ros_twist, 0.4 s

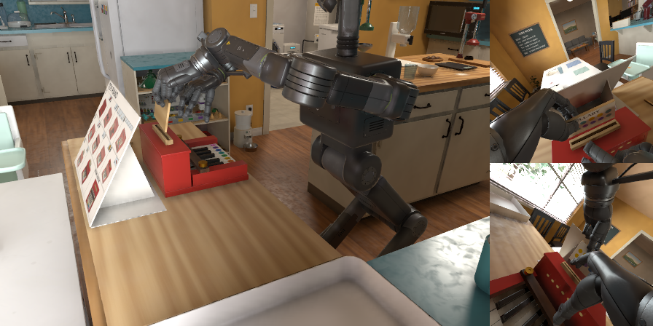R 459 -137 1052, 38 19 -90, 79 45 43, 96, tips 15 -11 123, 24 103 125, 6 104 125, -10 40 66, -22 39 60. L 556 -109 1117, 21 -33 -92, -97 1 -22, 1, tips 15 -39 124, 24 -55 125, 6 -55 125, -10 -42 56, -22 -41 51. Base. Camera 835 928 1416, -41 -81 -42, -89 45 1

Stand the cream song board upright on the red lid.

right_twist: {linear: {x: -0.119, y: -0.092, z: -0.050}, angular: {x: -0.47, y: 0.68, z: 0.36}}
right_gripper: {position: 0.096}
right_thumb: {thumb_x: 0.000, thumb_y: 0.000, thumb_z: 0.000}
right_index: {index_x: 0.000, index_y: 0.000, index_z: 0.000}
right_middle: {middle_x: 0.000, middle_y: 0.000, middle_z: 0.000}
right_ring: {ring_x: 0.000, ring_y: 0.000, ring_z: 0.000}
right_little: {little_x: 0.000, little_y: 0.000, little_z: 0.000}
left_twist: {linear: {x: -0.010, y: -0.020, z: -0.009}, angular: {x: -0.03, y: -0.02, z: 0.00}}
left_gripper: {position: 0.000}
left_thumb: {thumb_x: 0.000, thumb_y: 0.000, thumb_z: 0.000}
left_index: {index_x: 0.000, index_y: 0.000, index_z: 0.000}
left_middle: {middle_x: 0.000, middle_y: 0.000, middle_z: 0.000}
left_ring: {ring_x: 0.000, ring_y: 0.000, ring_z: 0.000}
left_little: {little_x: 0.000, little_y: 0.000, little_z: 0.000}
cmd_vel: {linear: {x: 0.000, y: 0.000}, angular: {z: 0.000}}
